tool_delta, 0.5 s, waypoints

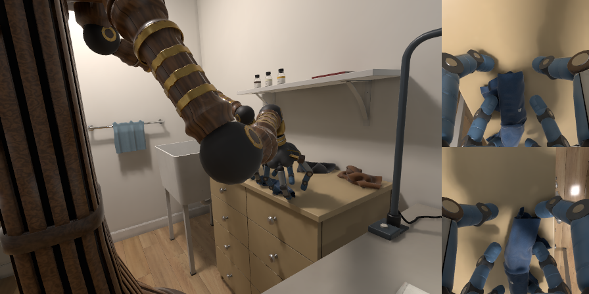R 237 317 791, 25 96 11, -88 19 43, 77, tips 0 -46 179, 49 2 181, 3 50 181, -46 0 179. L 171 316 968, 26 96 9, 38 -19 91, 77, tips 0 46 179, 50 -4 181, 4 -51 181, -46 0 179. Base. Camera 494, -1 18 98, 100 7 0

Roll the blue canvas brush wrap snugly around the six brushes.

R502496508503499499494t500500500i501495500m503494498r500500500 L502506509497499501493t500500500i502509501m503507498r500500500 B501500500
